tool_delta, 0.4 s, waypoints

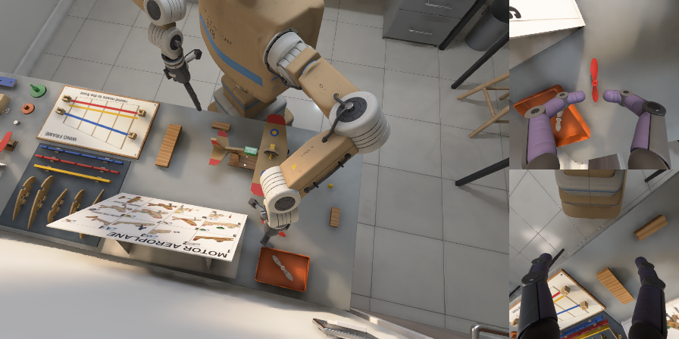R -228 778 567, 0 100 0, 60 0 -80, 126, tips 0 -74 146, 0 74 147. L 59 840 127, 0 100 0, 55 0 84, 24, tips 0 21 130, 0 -20 131. Base. Camera 880, 0 94 35, 100 0 0

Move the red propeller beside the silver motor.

R500500500 L500501537500500500501t500500500i500500500 B500500500
